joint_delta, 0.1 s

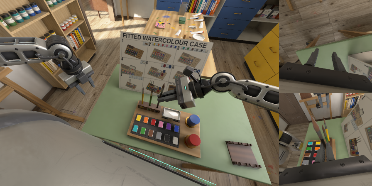R joints 71 41 -95 107 -61 39 117, 350 17 137, -20 79 -58, 97 25 0, 7. L joints 67 90 -85 127 -102 76 -71, 300 360 112, 0 0 -100, 94 -34 0, 44. Torso joints 469. Base. Head 20 56. Camera 107 24 510, 53 19 -83, 34 -94 0

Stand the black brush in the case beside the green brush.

R493499498496498497493501 E499500
